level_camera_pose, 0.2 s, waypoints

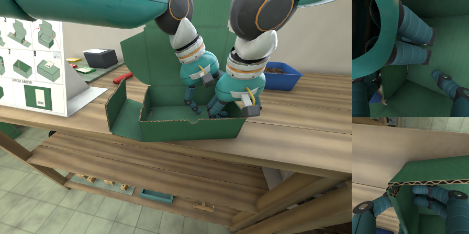R 148 216 247, 18 96 20, -98 17 5, 6, tips 0 -11 129, 12 11 129, -12 12 130. L 110 197 298, 49 87 6, -87 49 -6, 81, tips 0 49 145, 12 -48 147, -12 -49 147. Base. Head 4 40. Camera 240, 0 65 76, 100 0 0
R537554312518596520402517505006t500500500i500500500m500500500 L527549324549587506413549494081t500500500i500500500m500500500 B500500500 E500500

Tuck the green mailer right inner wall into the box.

R538554312508598520400507507000t500514491i500489495m500485492 L528548325549587505413549494109t500529494i500501500m500502500
